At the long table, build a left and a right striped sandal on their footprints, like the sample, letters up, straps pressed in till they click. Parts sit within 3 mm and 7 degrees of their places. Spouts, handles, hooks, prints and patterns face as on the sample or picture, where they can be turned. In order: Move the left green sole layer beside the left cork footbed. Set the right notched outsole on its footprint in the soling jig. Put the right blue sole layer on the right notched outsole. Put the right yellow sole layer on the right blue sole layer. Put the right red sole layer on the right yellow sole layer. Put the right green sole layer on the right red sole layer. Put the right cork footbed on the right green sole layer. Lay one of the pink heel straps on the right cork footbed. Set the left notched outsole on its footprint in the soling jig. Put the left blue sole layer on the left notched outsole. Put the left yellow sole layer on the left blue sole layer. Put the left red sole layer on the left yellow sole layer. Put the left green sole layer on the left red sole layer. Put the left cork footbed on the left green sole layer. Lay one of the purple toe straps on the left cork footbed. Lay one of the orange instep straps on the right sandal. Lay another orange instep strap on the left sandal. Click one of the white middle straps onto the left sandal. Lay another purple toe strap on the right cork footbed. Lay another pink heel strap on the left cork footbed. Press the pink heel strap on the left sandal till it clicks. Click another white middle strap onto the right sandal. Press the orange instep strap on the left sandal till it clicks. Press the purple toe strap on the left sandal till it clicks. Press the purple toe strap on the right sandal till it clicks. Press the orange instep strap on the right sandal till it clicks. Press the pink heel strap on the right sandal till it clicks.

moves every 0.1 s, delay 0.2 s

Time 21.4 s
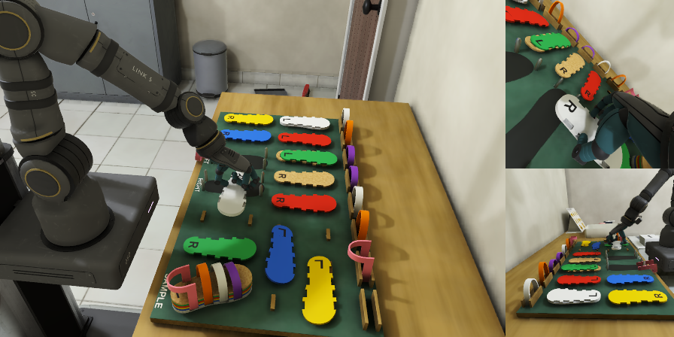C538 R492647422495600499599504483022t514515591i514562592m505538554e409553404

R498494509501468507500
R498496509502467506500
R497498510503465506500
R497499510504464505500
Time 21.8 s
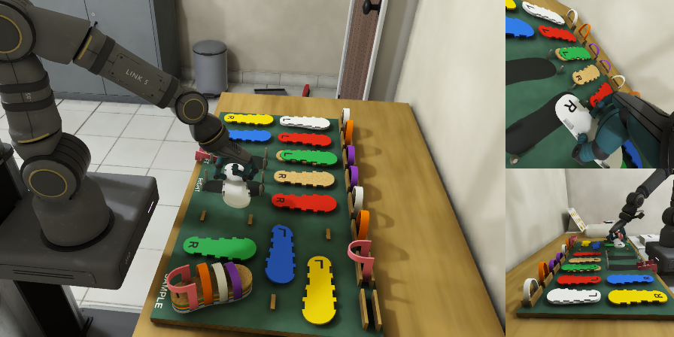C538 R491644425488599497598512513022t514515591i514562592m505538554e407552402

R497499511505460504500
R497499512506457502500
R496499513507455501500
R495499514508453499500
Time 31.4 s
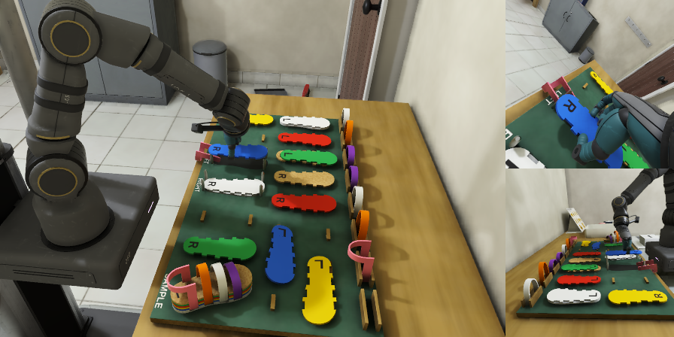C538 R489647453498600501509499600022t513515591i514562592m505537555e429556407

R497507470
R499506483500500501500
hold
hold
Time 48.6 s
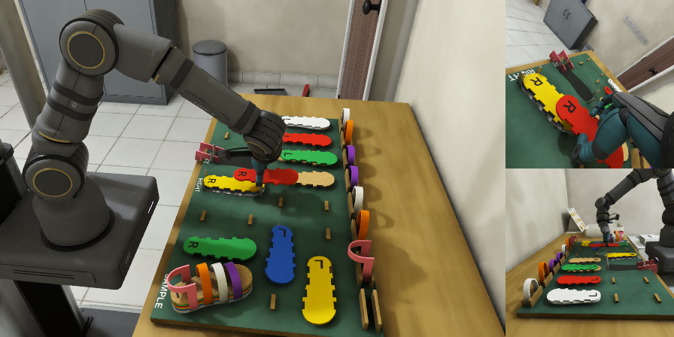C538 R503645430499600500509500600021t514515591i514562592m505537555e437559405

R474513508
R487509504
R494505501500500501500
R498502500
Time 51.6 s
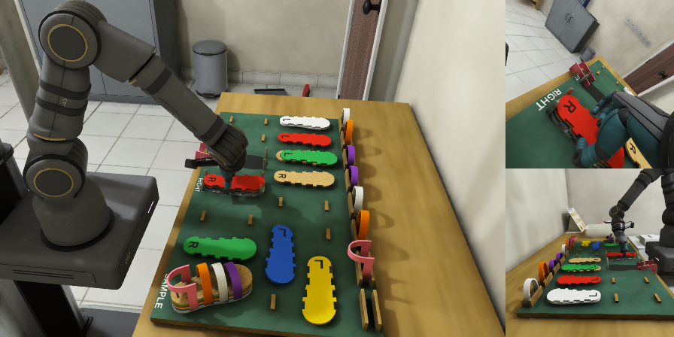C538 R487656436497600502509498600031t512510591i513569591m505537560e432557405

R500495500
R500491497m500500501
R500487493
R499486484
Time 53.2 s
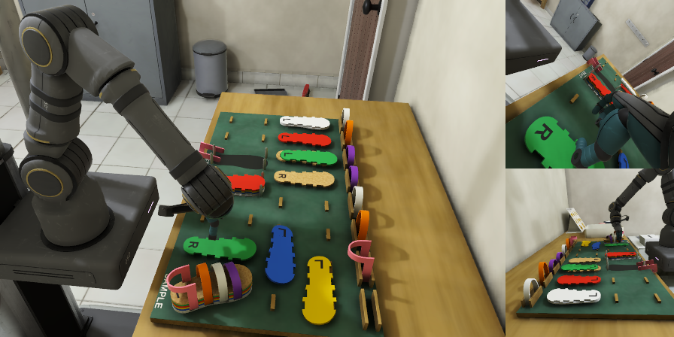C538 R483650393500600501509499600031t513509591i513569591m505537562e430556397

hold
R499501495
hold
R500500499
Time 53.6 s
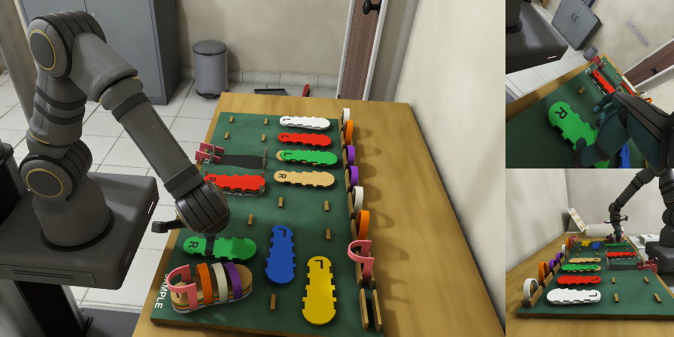C538 R483651386500600500509500600031t513509591i513569591m505537562e433557396

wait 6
R500504501500499500500
R500509501
R500515500
R500518500
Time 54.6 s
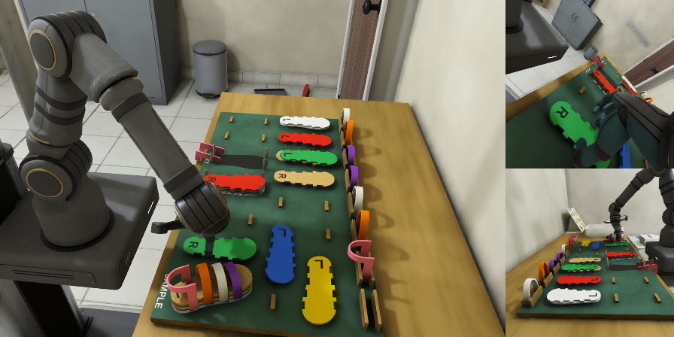C538 R482651386500600500509500600031t513509591i513569591m505537562e433557395

R500517500
R500514500
hold
hold
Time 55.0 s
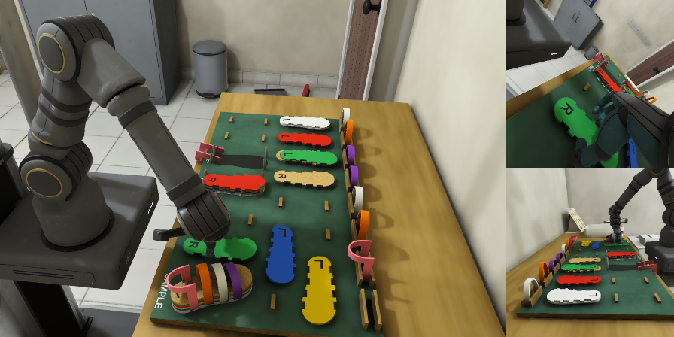C538 R482656386500600500508500600031t513509591i513569591m505537562e436558395

hold
hold
hold
Rt501506500i501494500
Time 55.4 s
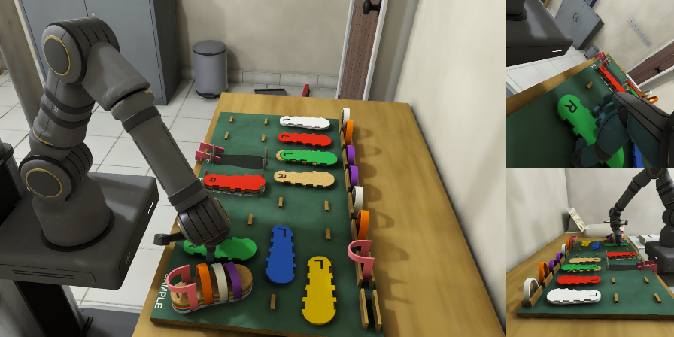C538 R482658386500600500508500600031t513509591i513569591m505537562e437559395

Rt501511500i501489500
Rt501512500i501488500
Rt501509500
Rt500498499i500499499
Rt500500498i501497498m500500497
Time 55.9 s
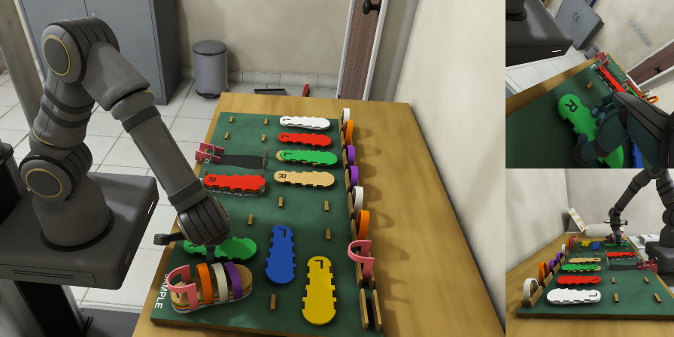C538 R482658386500600500508500600021t513516592i513562592m505537562e437559395

R500500500
R500496499t500503499i500496499
R500491500t500504499m500500497
R501484501
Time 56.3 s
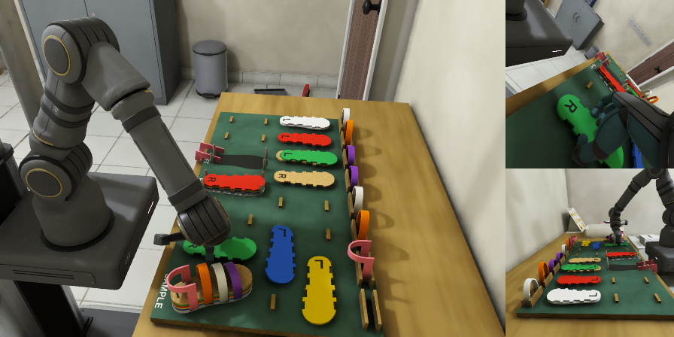C538 R482658386500600500508500600022t513515590i514562591m505537560e437559395

R501479506m500500497
R502475515
R503477528500500501500
R504481541
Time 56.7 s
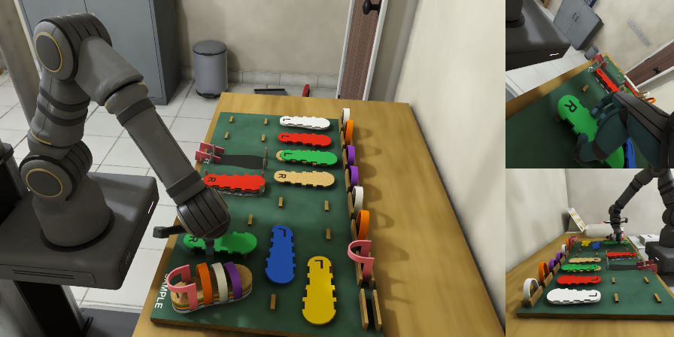C538 R483653387500600500508500600021t514515590i514562592m505537557e435558395

R505487553
R506492563500500501500
R506496570501500502500
R507499575
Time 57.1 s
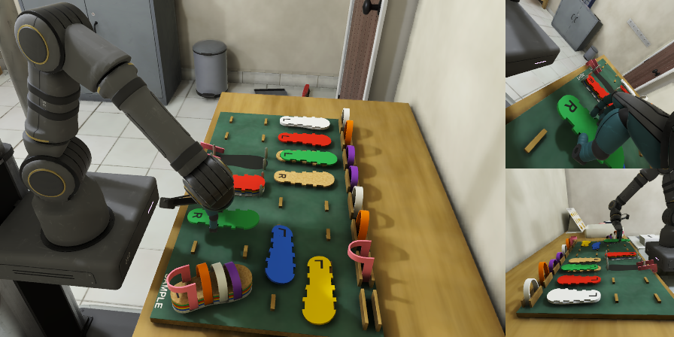C538 R484648400499600500508500600021t514516590i514562592m505537556e428555398

R506501574
R506502569501501501500
R505504556
R504506541
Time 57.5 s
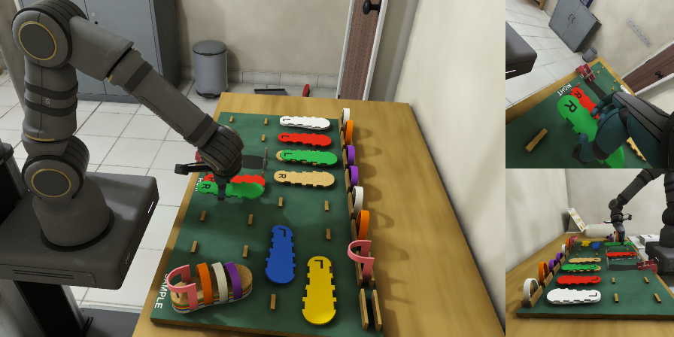C538 R486647422497600500508500600021t514516590i514562592m505537556e425554401

R502506525
R501505513
hold
hold
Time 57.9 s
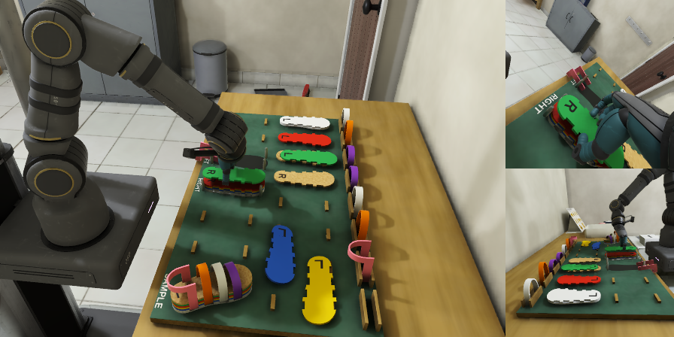C538 R487649435497600500509500600021t514516590i514562592m505537556e427555404

hold
hold
R500501498503499500500
R500503498505497500500
R500507498505497500500
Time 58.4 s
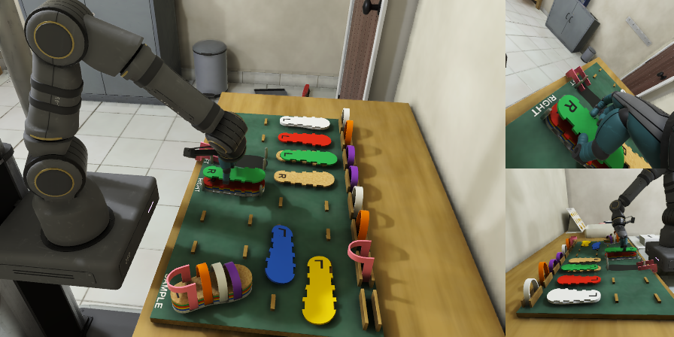C538 R487650436497600501509500600021t514516590i514562592m505537556e427555404

R500511498
R500513499
R500512499501500500500
hold
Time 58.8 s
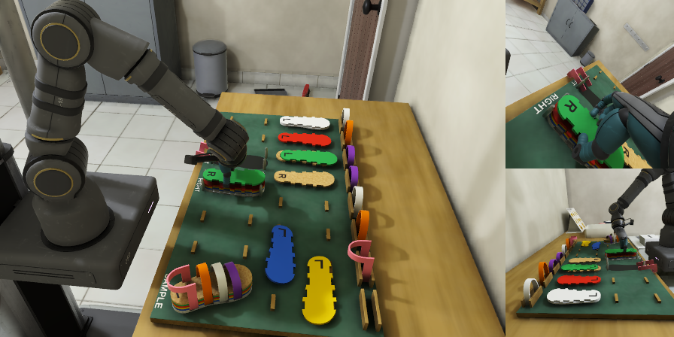C538 R487652436497600505506495600021t514516590i514562592m505537556e431556404

hold
hold
R500501499
hold
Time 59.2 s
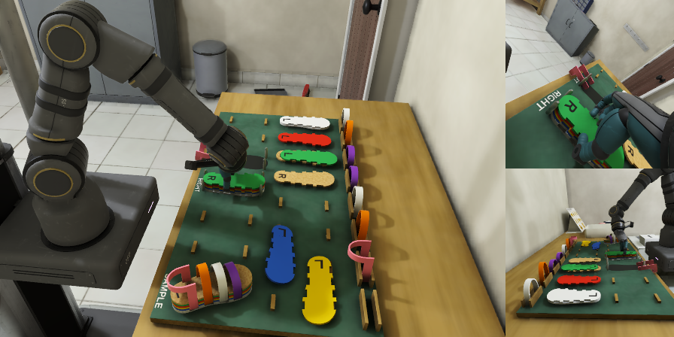C538 R487654436497600506506495600021t514516590i514562592m505537556e432557405

hold
Rt500502500i501496499m500500499
Rt500501500i500499500
Rt500499500i500501500m500500501
Rt500498500m500500501
Rt500497500i500502500
Rt499497500i499503500
Rt499495500i499506500m500500501
Rt499497500m500500503
Rt500498500m500500504
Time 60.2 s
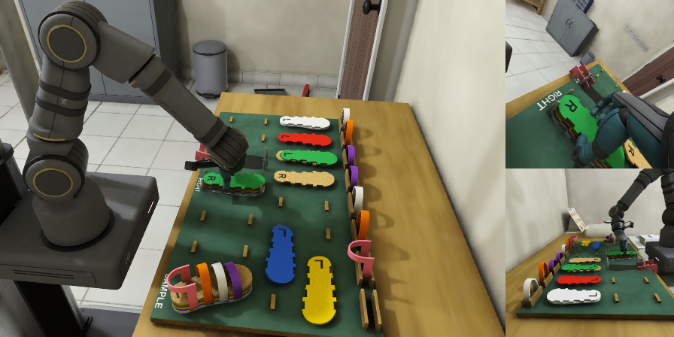C538 R487655436497600506506495600025t513513591i513564592m505537556e432557405

Rm500500504
R501499500m500500503
R501496500m500500502
R501492500
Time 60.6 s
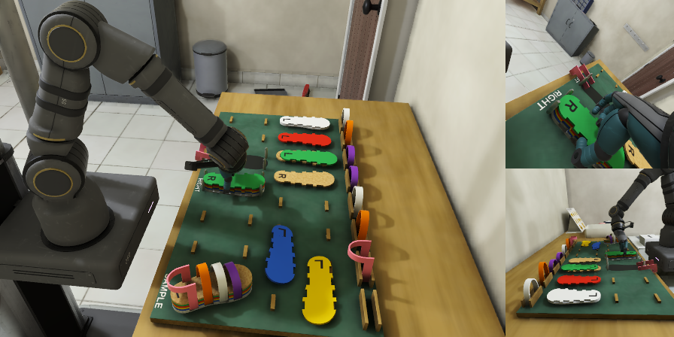C538 R487655436497600506506495600030t513510591i513569592m505536561e432557405

R505486500
R511482501
R524482504499501499500
R538486506
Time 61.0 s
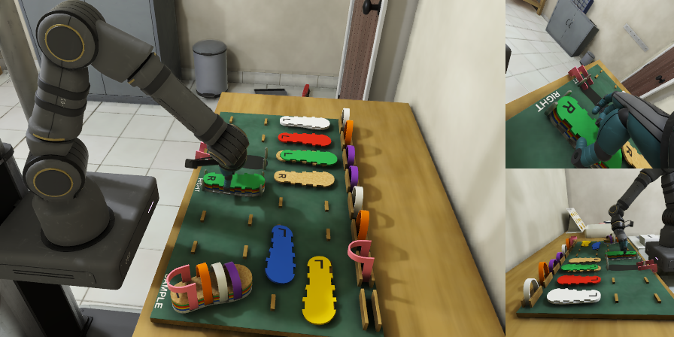C538 R487653436497600506506495600030t513510591i513569592m505536562e431556405

R552491509498501499500e531515513
R562495511498501499500
R568498512497501498500
R571500513497501498500
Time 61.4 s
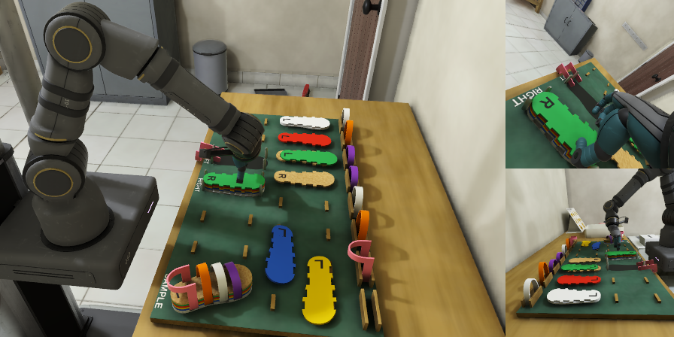C538 R499648438498600504507496600030t513510591i513569592m505536562e438560407

R567503512
R559506511498501498500
R544509507
R529510504
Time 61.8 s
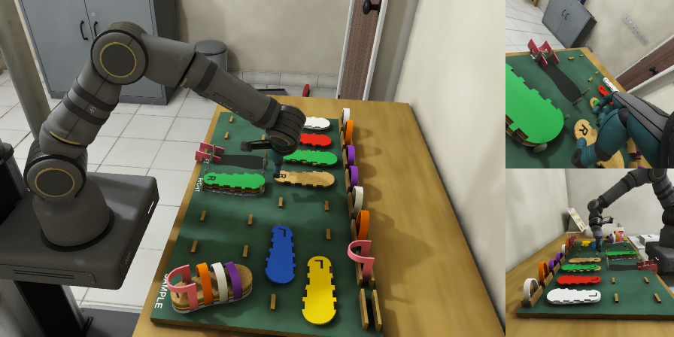C538 R518648441499600501508499600030t513510591i513569592m505536562e449567411

R516508502500501499500
hold
hold
hold
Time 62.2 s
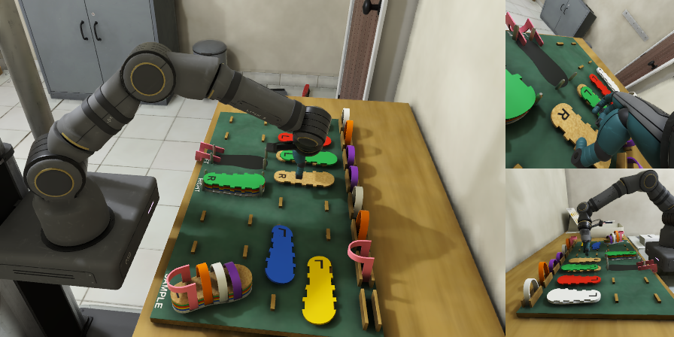C538 R529651443500600500508500600030t513510591i513569592m505536562e458576412

hold
R499503499
R499508498
R499514498
R500518499
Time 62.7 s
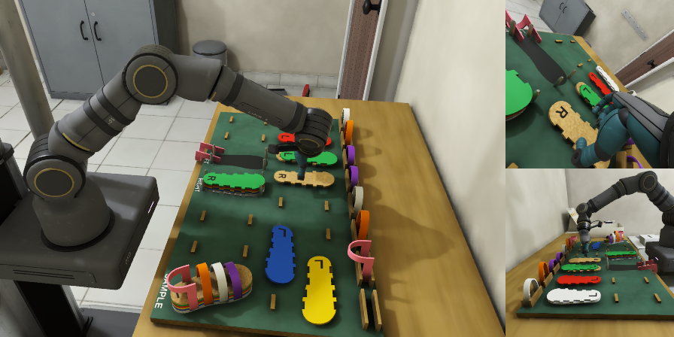C538 R530651443500600500509500600030t513510591i513569592m505536562e458576412

R500516499
R500513500
hold
hold
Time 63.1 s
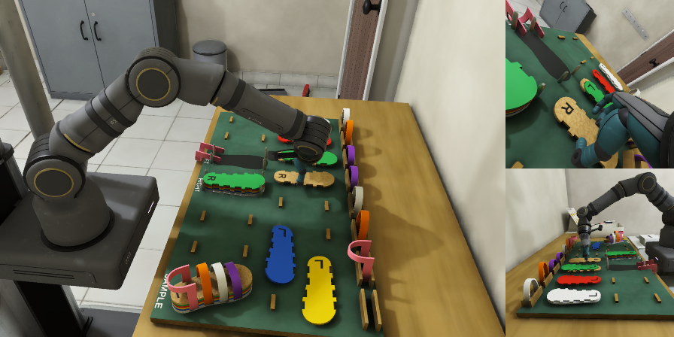C538 R530656443500600500509500600030t513510591i513569592m505536562e459577412

R500501499
hold
hold
hold
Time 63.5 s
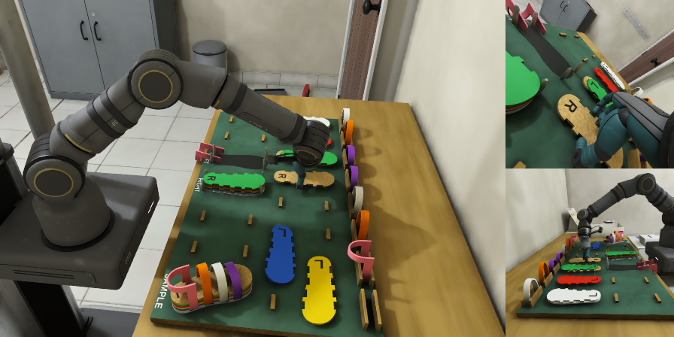C538 R530658443500600500509500600030t513510591i513569592m505536562e460578412

hold
hold
hold
R499499499
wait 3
Rt500502500i500498500
Rt501508500i501492500
Rt501512500i501489500
Rt502511500i502488500
Rt500504500i500499499
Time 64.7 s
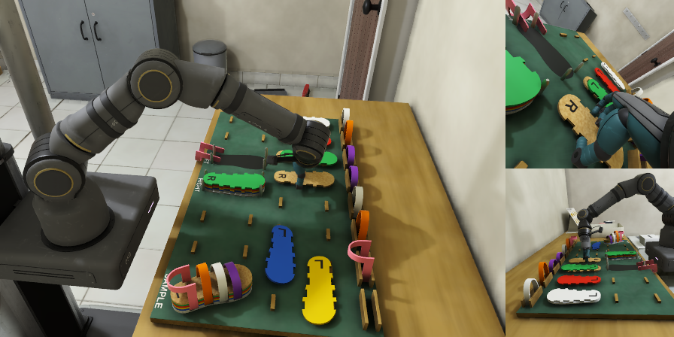C538 R529658443500600500509500600027t513512591i513567592m505536562e460578412

Rt500499499i501497498m500500499
Rt499500498m500500497
R500498500t500501499i501495499
R500494499t500503499m500500497
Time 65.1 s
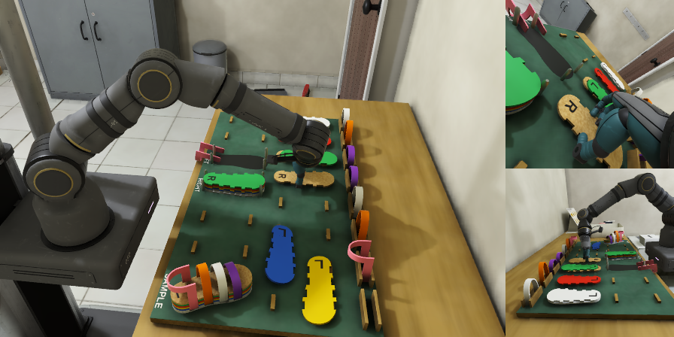C538 R529658443500600500509500600021t513516591i514563592m505537562e459578412

R500488499m500500497
R499482499t500504499i500496499
R493476498m500500497
R486472497
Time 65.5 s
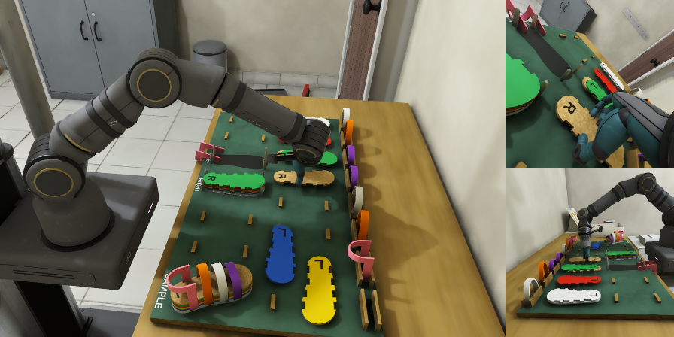C538 R529657443500600500509500600021t513515591i514562592m505537558e459577412

R473473495500500501500e475474500
R462477493
R449484491
R440490488500500502500
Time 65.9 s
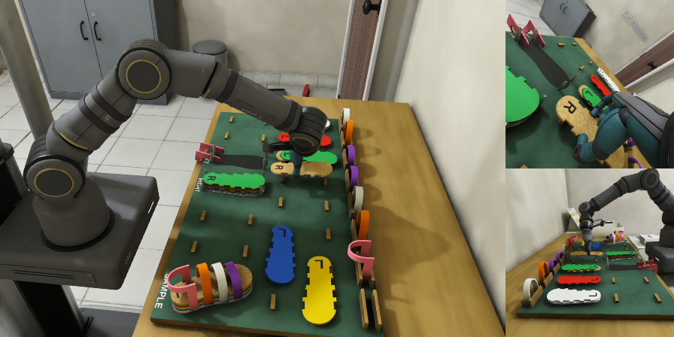C538 R526649442500600500509500600021t513515591i514562592m505537555e455572412

R433495487
R430499487
R434504488500500502500
R441509490
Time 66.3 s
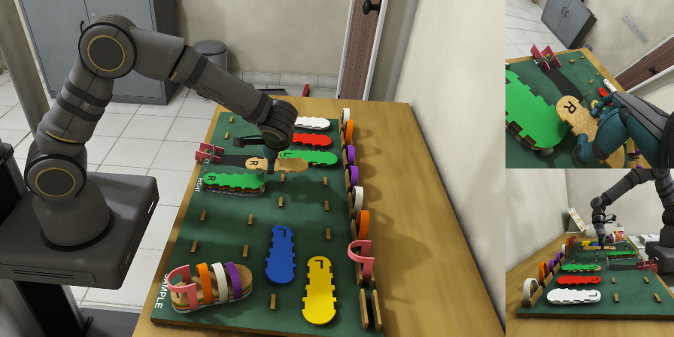C538 R509645439499600500509500600021t513515591i514562592m505537555e441562409

R457512492500499502500
R472513495500499502500
R486510497
hold
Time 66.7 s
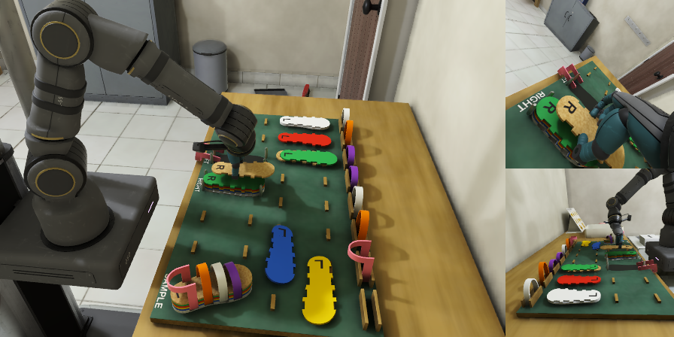C538 R489647436498600500509500600021t513515591i514562592m505537555e427555405

R498502499500500501500
hold
hold
hold
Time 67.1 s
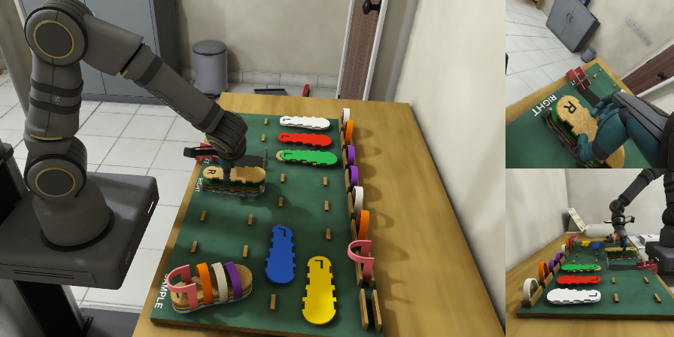C538 R487649436497600500509500600021t513515591i514562592m505537555e427555405

R500504499
R500509500499501501500
R499512500
R500511500
R500507500500501500500
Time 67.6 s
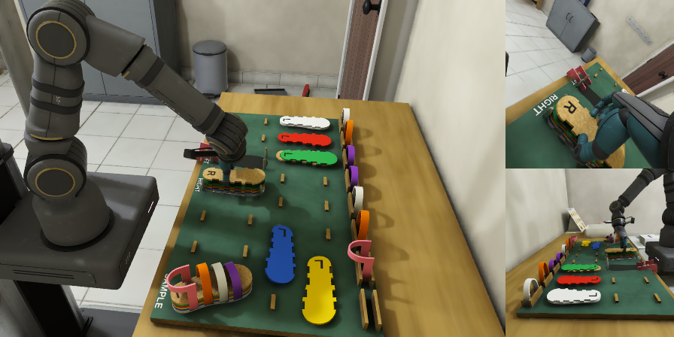C538 R487651436496600500509501600021t513515591i514562592m505537555e428555405

hold
hold
hold
hold
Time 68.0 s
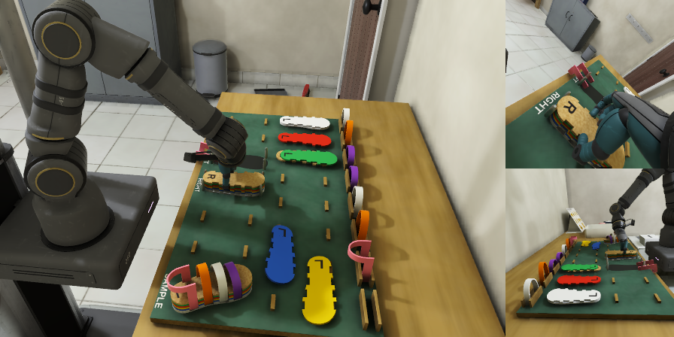C538 R487653436496600500510501599021t513515591i514562592m505537555e430556405

Rt500502499i500498499
Rt500500499i500499500
Rt500499500i500501500
Rt500498500i500502500
Rt499497500i500503500
Rt499496500i500503500
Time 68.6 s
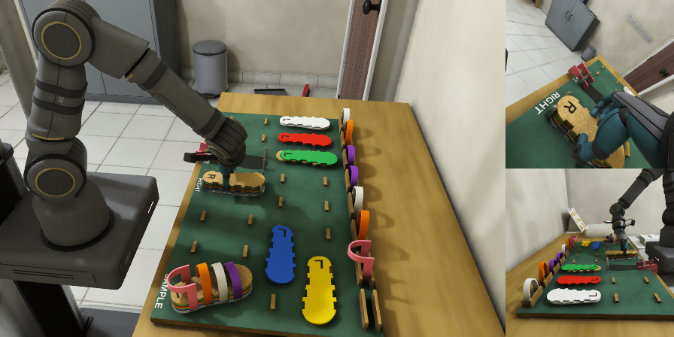C538 R487653436496600500510501599022t513515590i514562592m505537555e430556405

Rt498496501i499505500m500500503
Rt500497500m500500505
Rm500500505
Rm500500504
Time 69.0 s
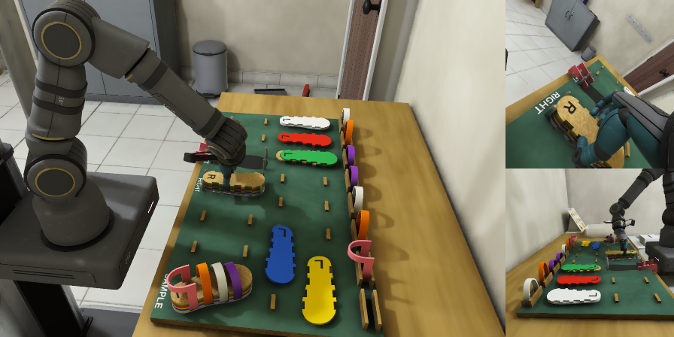C538 R487653436496600500510501599028t512511591i513566592m505537556e430556405

hold
R500498499m500500502
R500494499
R500490499
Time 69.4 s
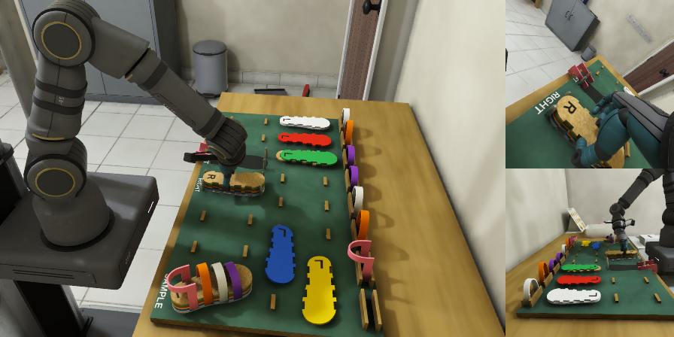C538 R487653436496600500510501599030t513510591i513569592m505536561e430556405

R501487499
R501487500
R501490500
R500494500
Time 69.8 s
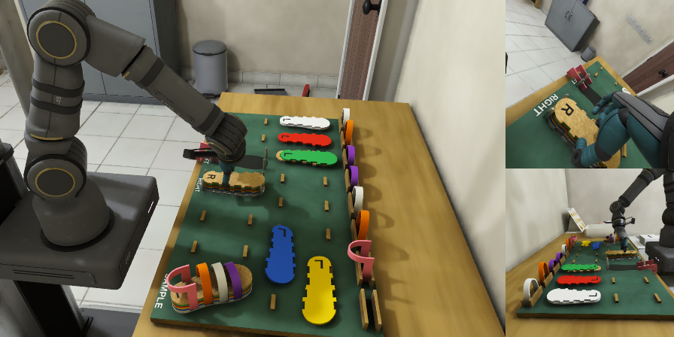C538 R487650436496600500510501599030t513510591i513569592m505536562e428555405

hold
R500498499
hold
hold
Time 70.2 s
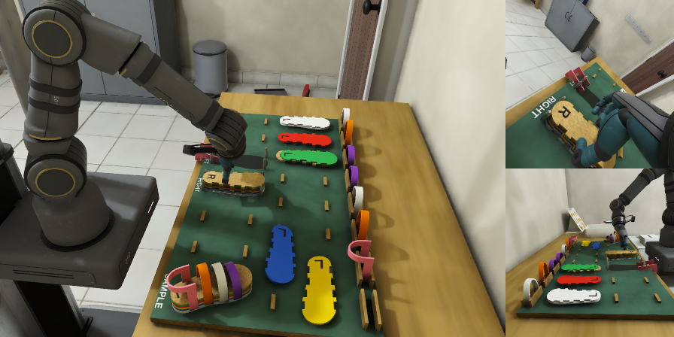C538 R487649436496600500510501599030t513510591i513569592m505536562e427555404

Rt500500501i500501501
Rt501497506i499505507
Rt502490511i499513512
Rt499484511i500515510
Rt499484507i501511505
Rt501490502
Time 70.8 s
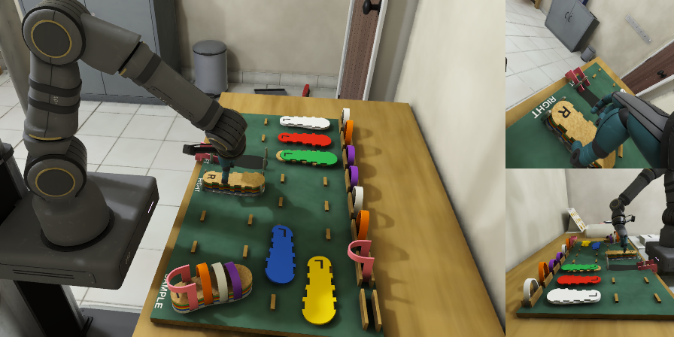C538 R487648436496600500510501599042t514503599i511579602m505536562e427555404

Rt500496500i501503500
Rt500498500
hold
Rt500505501i500499500
R498498503t500511501i500493501
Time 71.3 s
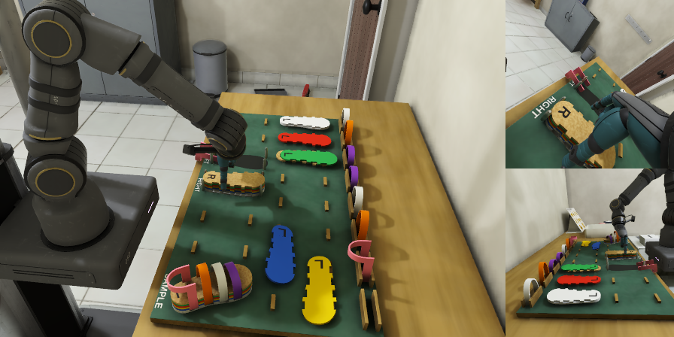C538 R487648436496600500510501599060t513490603i513589604m505536562e427555404

R496495508500500498500t500515501i500489501
R490493521500501496500t500510500i500488501
R483493534499502493500t500504500i500493501m500500499
R476494549499503491500t500502500i500498500m500501500
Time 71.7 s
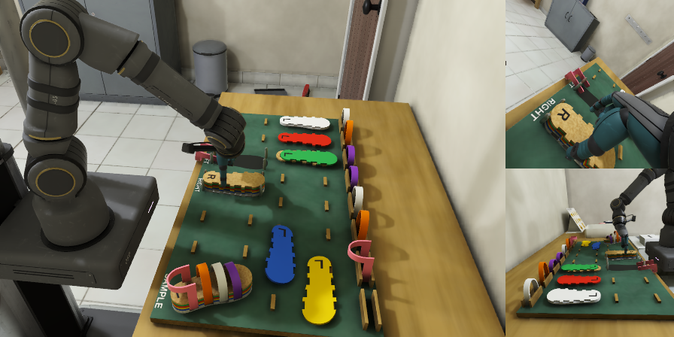C538 R486647438497600499510501599041t513504605i513578605m505536562e425554404

R471495559499504489500t500503500m500500501
R469496562499504489500t500507500i500496500m500500499
R470498559500504489500t500501500i500497500m500499500
R476499547500503491500t500502500i500496500m500500499
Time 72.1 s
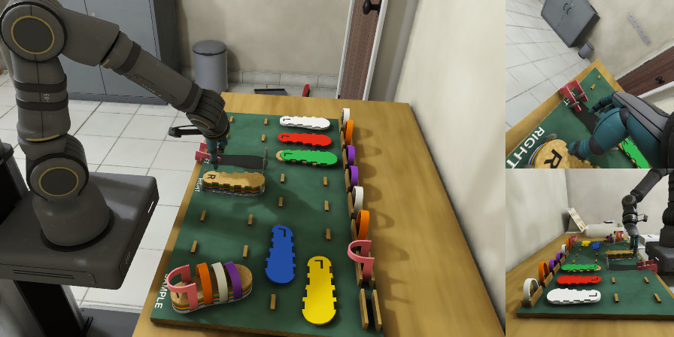C538 R479646452506600498514501599037t513506605i513575605m505537563e418553404

R482501534500502493500t500497500i499500500m500500501
R490501520
Rt499498500i500501500
hold
